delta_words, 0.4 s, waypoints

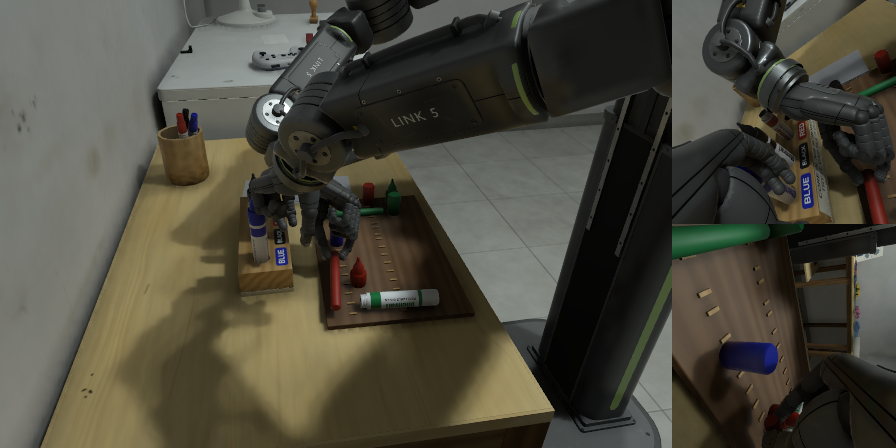R -8 407 565, -5 76 -65, 100 7 0, 2, tips 13 29 104, 13 50 105, 5 37 58, -8 34 51, -18 33 46. L -55 338 520, -1 100 2, 55 2 -84, 31, tips 13 -17 104, 20 -61 105, 5 -61 106, -8 -34 55, -18 -33 50. Base. Camera 1195, -1 54 84, 100 1 0

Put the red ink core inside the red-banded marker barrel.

R right 38 up 80 away 15 tipnear 5 cw 27 tipright 25 close 2t500507498i501493498m500500498r500501499l500500499 L right 0 open 1t500500500i500499500m500500500r500500500l501500499 B500500500
